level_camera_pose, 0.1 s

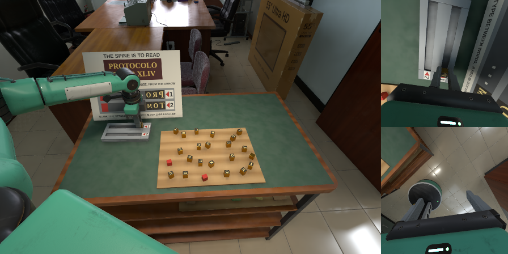R 523 276 61, 0 100 0, 91 0 -42, 110. L -225 555 582, 0 100 0, -1 0 100, 17. Base. Head 25 45. Camera 601, 0 71 71, 100 0 0
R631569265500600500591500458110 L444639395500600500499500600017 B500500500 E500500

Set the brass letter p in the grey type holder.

L444641395500600500499500600012
